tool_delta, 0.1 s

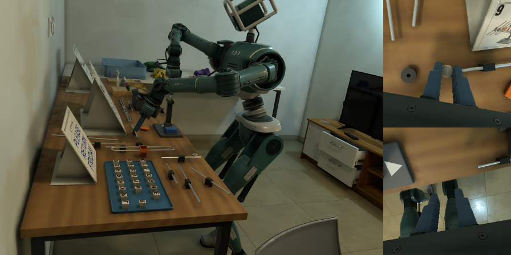R -69 353 1716, 0 100 1, -29 -1 96, 25. L -180 448 1362, -43 90 2, 2 -1 100, 17. Base. Camera 509, 3 30 95, 99 -11 0

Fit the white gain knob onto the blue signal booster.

R500500500 L483522486492500517483 B500500500
